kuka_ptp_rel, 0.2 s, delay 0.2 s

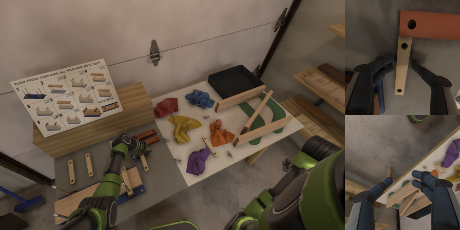R joints 59 -4 130 -23 -97 -129, 256 -550 291, 20 0 -98, 42 91 9, 40, tips 0 -29 146, 12 28 146, -12 28 147. L joints -8 16 58 41 -64 96, 555 88 17, 0 1 -100, 24 -97 0, 37, tips 0 28 146, 12 -26 147, -12 -27 147. Torso joints 779. Base. Camera 106 -15 977, 60 -11 -79, -18 -98 0

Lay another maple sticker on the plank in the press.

R: GRIP(39.7)
L: GRIP(18.8)
L: SET_thumb({thumb_x 0.0, thumb_y -3.8, thumb_z 0.0})
L: SET_index({index_x 0.0, index_y 4.4, index_z 0.0})
L: SET_middle({middle_x 0.0, middle_y 4.5, middle_z 0.0})
